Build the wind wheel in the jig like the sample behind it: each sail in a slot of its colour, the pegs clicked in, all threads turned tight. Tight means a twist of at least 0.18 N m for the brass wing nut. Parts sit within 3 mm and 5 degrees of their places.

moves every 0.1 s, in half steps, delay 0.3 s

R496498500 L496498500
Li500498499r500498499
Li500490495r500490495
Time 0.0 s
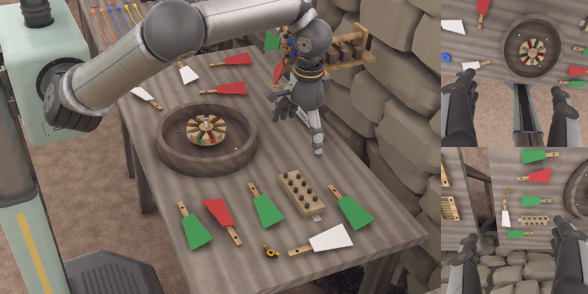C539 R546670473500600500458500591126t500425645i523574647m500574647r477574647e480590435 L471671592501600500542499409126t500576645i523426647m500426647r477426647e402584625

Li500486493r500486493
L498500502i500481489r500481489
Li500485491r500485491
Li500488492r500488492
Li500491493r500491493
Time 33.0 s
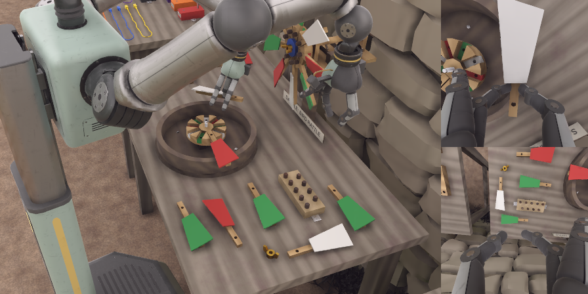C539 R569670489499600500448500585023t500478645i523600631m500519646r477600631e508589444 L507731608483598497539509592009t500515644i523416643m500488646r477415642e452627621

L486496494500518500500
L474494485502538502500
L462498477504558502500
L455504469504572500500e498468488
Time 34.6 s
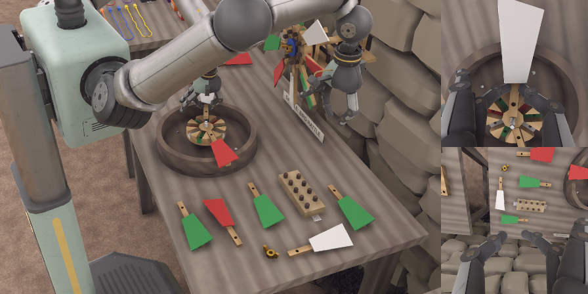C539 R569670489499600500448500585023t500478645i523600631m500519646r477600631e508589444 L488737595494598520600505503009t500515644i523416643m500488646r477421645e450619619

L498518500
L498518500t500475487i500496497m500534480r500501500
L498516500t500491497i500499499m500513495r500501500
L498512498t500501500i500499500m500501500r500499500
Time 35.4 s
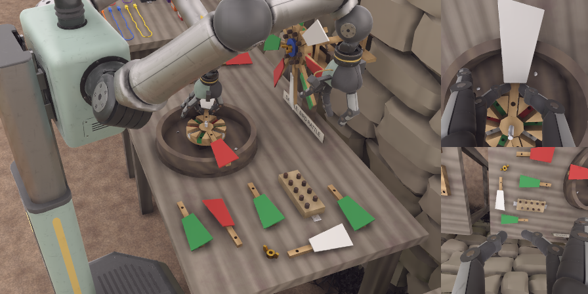C539 R569670489499600500448500585023t500478645i523600631m500519646r477600631e508589444 L488742595493598520600506503012t500516645i523418644m500486647r477421645e452623619

Lt500506500i500492495m500494500r500490494
Lt500506500i500491494m500494500r500487492
Lt500503500i500488491m500497500r500487491
Lr500487491
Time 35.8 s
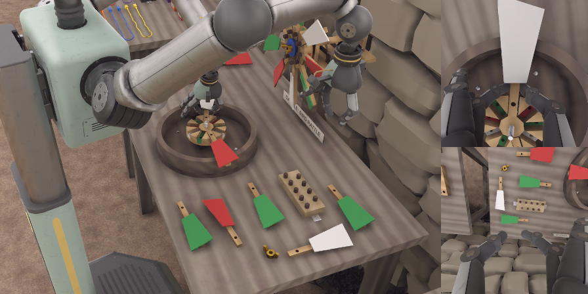C539 R569670489499600500448500585023t500478645i523600631m500519646r477600631e508589444 L488742595493598520600506503015t500518645i523415643m500485646r477420645e452623619

Lt500499500i500495496r500490492
Li500496496
R498496494502502500500 Li500496496r500498498
R500496488504506498500 Lr500498498
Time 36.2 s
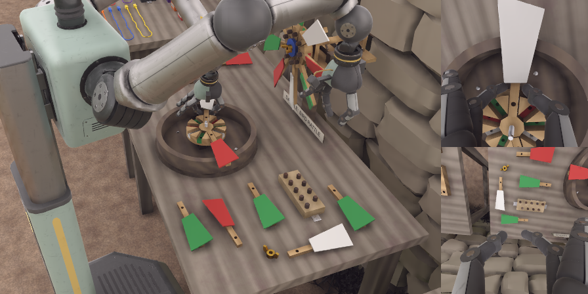C539 R569670489499600500448500585023t500478645i523600631m500519646r477600631e508589444 L488742594493598520600506503025t500522645i523403634m500480646r477402633e452623619

R502496480506508498500
R505494474508510498500e494502480 Li500496497
R507494470510512498500e490502476 Lr500497498
R505496466512514498500e489506466
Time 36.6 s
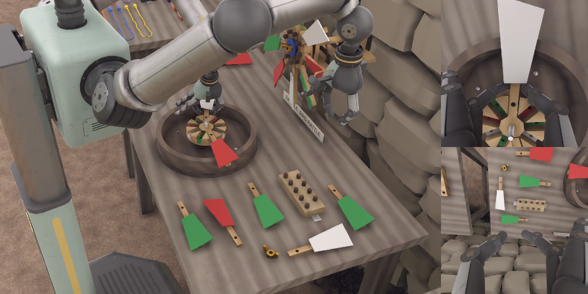C539 R569669488500600501449499586023t500478645i523600631m500519646r477600631e508590442 L488743595493598520600506503024t500522645i523403634m500480646r477401633e452623619

R505498462514516498500e487512458 Li500496496r500496496
R507500458516518496500e487518452 Lr500497497
R505504456518518498500e485524448 Li500496497
R503508456520520500500e483528444 Li500497498
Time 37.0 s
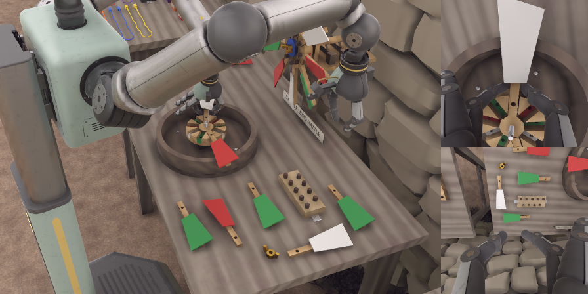C539 R571669482501600509457493590023t500478645i523600631m500519646r477600631e505591435 L488742595493598520600506503024t500522645i523401632m500480646r477400632e452623619

R503512462522520500500e483534442 Li500497497
R501518466526520501500e483542440
R499526472528520503500e481550438 Li500498498
R496532482532520505500e483560440
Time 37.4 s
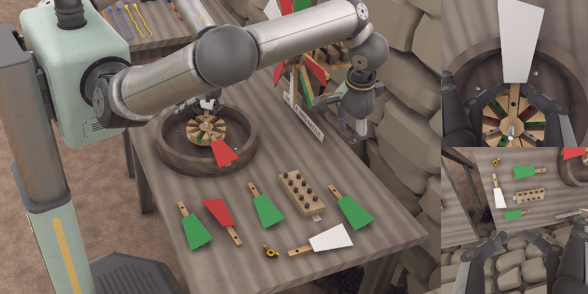C539 R573670472504597524472478593023t500478645i523600631m500519646r477600631e500598419 L488742594493598520600506503024t500522645i523398630m500480646r477398629e452623619

R496536494534520507500e487568446
R494540508536518509500e491576450
R491540526536514509500e495584456
R491542542538512511500e501588466
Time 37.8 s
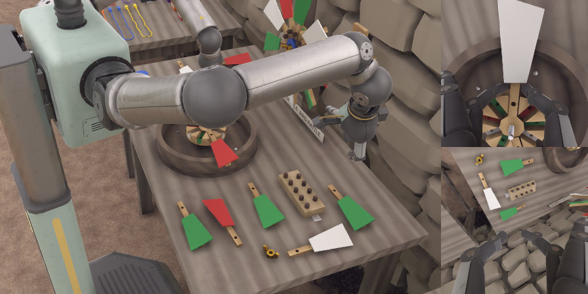C539 R574677467507589545487457589023t500478645i523600631m500519646r477600631e496611405 L488742594493598520600506503024t500522645i523399631m500480646r477398629e452623619

R491546538532516515500e502584476
R491550526522522520500
R488558516512524524500
R486562512505522526500e510556496
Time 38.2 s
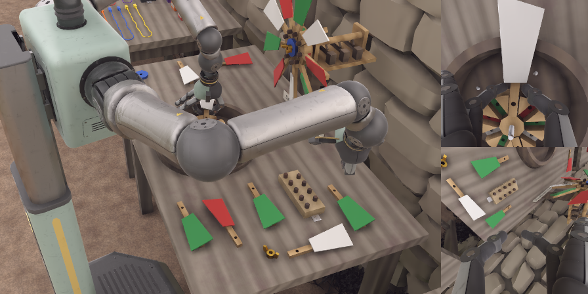C539 R573686474506574567501433574023t500478645i523600631m500520646r477600631e495629397 L488742594493598520600506503024t500522645i523399631m500480646r477398629e452623619

R482564516503520528500e516560504
R481566526501518530500e520558510
R479564534499516528500e522554514
R477562542495514528500e528554521
